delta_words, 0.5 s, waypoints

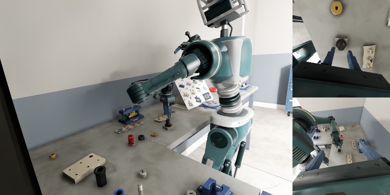R 265 -5 1219, -62 44 -65, -76 -11 64, 110. L 106 364 973, 0 100 0, -36 0 93, 39. Base. Camera 461, -2 24 97, 100 8 0

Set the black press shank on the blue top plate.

R right 0 L right 1 down 50 away 1 tipaway 0 B500500500
